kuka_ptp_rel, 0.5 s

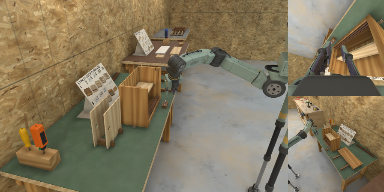R joints -1 114 -93 73 88 -115 -67, 753 265 234, 28 -46 -84, 73 67 -12, 29. Torso joints 603. Base. Camera 391 1267 731, 42 -79 -45, -89 -46 -2

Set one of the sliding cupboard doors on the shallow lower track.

PTP_REL {A1 6.00, A2 -2.55, A3 13.84, A4 -0.60, A5 14.11, A6 6.14, A7 30.24}
